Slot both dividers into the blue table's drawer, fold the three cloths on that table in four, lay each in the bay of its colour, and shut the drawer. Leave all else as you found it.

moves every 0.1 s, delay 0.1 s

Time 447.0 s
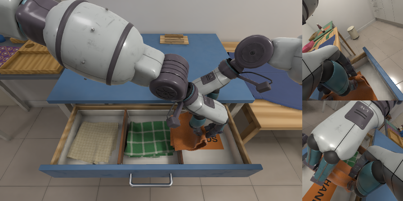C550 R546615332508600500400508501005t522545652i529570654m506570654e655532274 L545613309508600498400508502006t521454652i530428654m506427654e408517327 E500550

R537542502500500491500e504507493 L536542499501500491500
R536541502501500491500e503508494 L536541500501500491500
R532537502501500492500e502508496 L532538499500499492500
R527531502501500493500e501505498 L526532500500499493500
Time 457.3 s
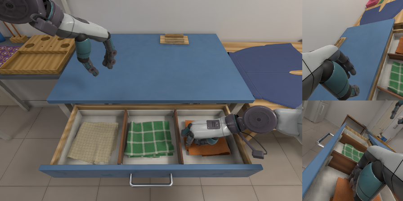C550 R540642312475597504405475518000t530555600i526561654m508554593e663545257 L461574348500600501435501424030t521468654i530417655m506417655e343513272 E500550

hold
hold
R500503500
R500505500
hold
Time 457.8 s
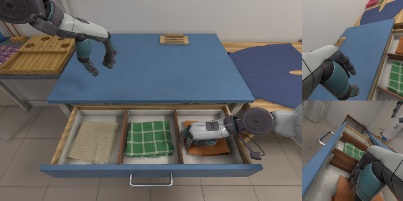C550 R539644312475597505405474518000t530555600i526560653m508554593e663546258 L461574348500600501435501424030t521468654i530417655m506417655e343513272 E500550

R501504500
Ri500501500
hold
R502504499i500501500
R507503498i500497499
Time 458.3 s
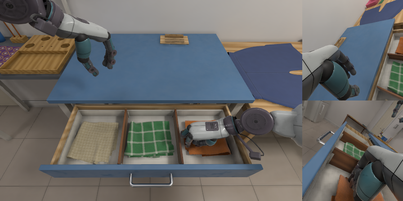C550 R539644313475597505405474518000t530555600i526560653m508554593e663546258 L461574348500600501435501424030t521468654i530417655m506417655e344513272 E500550

R513503497
R516504497i501495498
R517504497i501495498
R517503497i501494498
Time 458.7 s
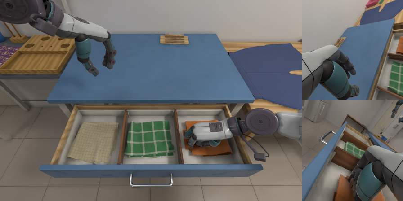C550 R543644312475597505405474518000t530555600i526559653m508554593e665547253 L461574348500600501435501424030t521468654i530417655m506417655e344513272 E500550

R516503496i501494498
R516503496i501494498
R516503497i501495498e504496488
R511503498e502497493
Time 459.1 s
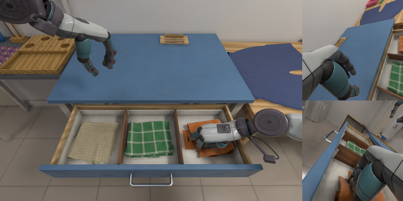C550 R549644310475597505405474518000t530555600i527555652m508554593e667547247 L461574348500600501435501424030t521468654i530417655m506417655e344513272 E500550

R505503499i501496498
hold
R501503500
hold
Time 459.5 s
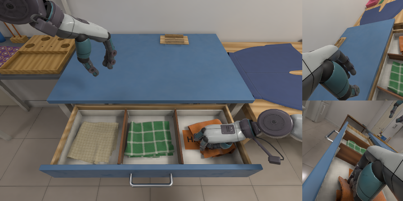C550 R552645309475597505405475518000t530554600i527553651m508554593e667546245 L461575348500600501435501424030t521468654i530417655m506417655e344513272 E500550

hold
R506503501
R511503503i500498499
R515503505
R515503506
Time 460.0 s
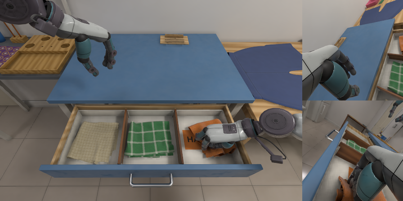C550 R554645310475597505405475518000t530554600i527552650m508554593e668546243 L461575348500600501435501424030t521468654i530417655m506417655e344513272 E500550

R511503504
hold
Ri500498499
Rt499500500
R500503500
